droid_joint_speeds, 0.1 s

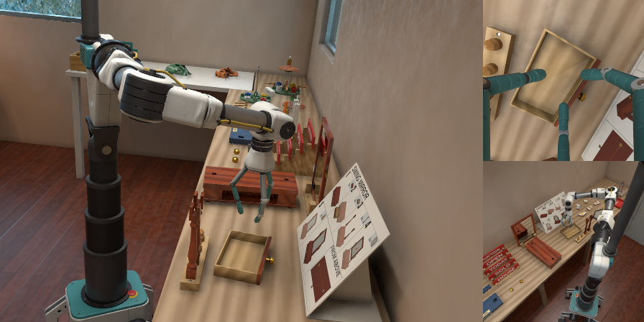R joints 55 101 -69 105 -87 76 -136, 331 -524 136, -1 1 -100, 78 -63 -1, 55, tips 0 -34 200, 29 17 200, -29 17 200. Torso joints 455. Base. Camera -259 -1526 784, 43 81 -39, 90 -43 9

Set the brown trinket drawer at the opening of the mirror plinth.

[-0.13, -0.13, -0.13, -0.54, 0.09, -0.22, -0.46, 0.69, 0.000, 0.000, 0.000, 0.000, 0.000, 0.000, 0.000, 0.000, 0.000, 0.000, 0.000, 0.000, 0.00]
